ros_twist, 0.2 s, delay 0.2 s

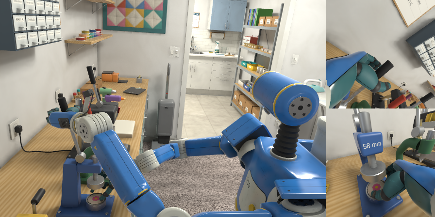R 663 -87 64, 50 50 -71, 71 -71 0, 27, tips 15 17 124, 15 76 125, 6 43 74. L 762 -96 387, 16 -99 -4, -96 -17 24, 46, tips 15 -16 125, 21 -78 125, 4 -77 125. Base. Camera 478 712 688, -4 -94 -33, -100 2 7

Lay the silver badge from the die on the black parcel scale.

right_twist: {linear: {x: 0.001, y: 0.001, z: -0.011}, angular: {x: 0.00, y: 0.00, z: 0.00}}
right_gripper: {position: 0.028}
right_thumb: {thumb_x: 0.000, thumb_y: 0.000, thumb_z: 0.000}
right_index: {index_x: 0.000, index_y: 0.000, index_z: 0.000}
right_middle: {middle_x: 0.000, middle_y: 0.000, middle_z: 0.000}
left_twist: {linear: {x: 0.000, y: 0.000, z: 0.000}, angular: {x: 0.00, y: 0.00, z: 0.00}}
left_gripper: {position: 0.047}
left_thumb: {thumb_x: 0.000, thumb_y: 0.000, thumb_z: 0.000}
left_index: {index_x: 0.000, index_y: 0.000, index_z: 0.000}
left_middle: {middle_x: 0.000, middle_y: 0.000, middle_z: 0.000}
cmd_vel: {linear: {x: 0.000, y: 0.000}, angular: {z: 0.00}}
